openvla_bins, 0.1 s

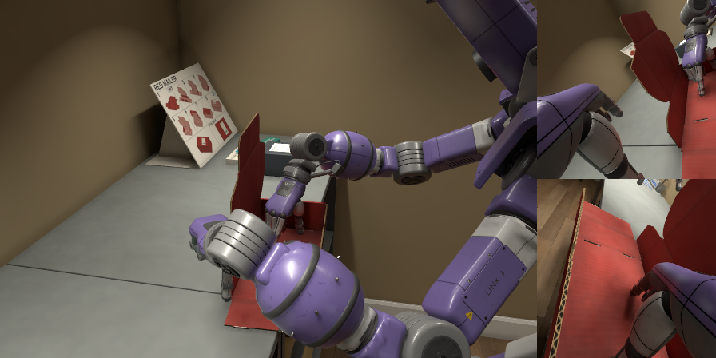R 39 141 1179, -1 93 37, -60 29 -74, 73, tips 15 -13 122, 15 105 124, 6 43 75, -10 40 66. L -88 142 856, -16 69 70, 35 70 -62, 72, tips 15 12 123, 15 -105 124, 6 -44 75, -10 -40 66. Base. Camera 1385, 0 -93 -37

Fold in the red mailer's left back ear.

128 128 128 128 128 128 188 128 128 128 128 128 128 128 128 128 128 128 128 128 128 128 128 128 128 191 128 128 128 128 128 128 128 128 128 128 128 128 128 128 128
